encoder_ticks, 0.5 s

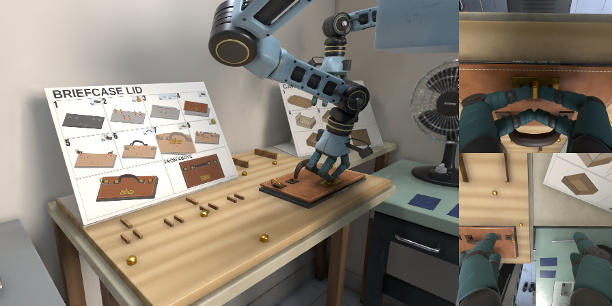R joints 98 66 -110 123 -94 77 -34, 394 -241 219, 0 1 -100, 1 -100 -1, 112, tips 19 -66 131, 19 66 131, -19 66 131, -19 -66 131. L joints 68 5 -121 108 -136 75 -150, 272 -23 39, 22 0 -97, 0 100 0, 5, tips 19 10 109, 19 -12 109, -19 -8 108, -19 5 109. Torso joints 829. Base. Camera -135 660 314, 72 -64 -26, -67 -75 -1
3167,2800,793,3452,979,2922,1667,112,19,-66,131,19,66,131,-19,66,131,-19,-66,131,2821,2108,669,3281,503,2898,339,5,19,10,109,19,-12,109,-19,-8,108,-19,5,109,829,0,0,2048

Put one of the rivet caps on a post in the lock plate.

3167,2800,793,3451,979,2922,1667,112,19,-67,131,19,66,131,-19,66,131,-19,-67,131,2829,2113,674,3294,509,2905,340,20,19,18,108,19,-18,109,-19,-18,108,-19,17,108,829,0,0,2048
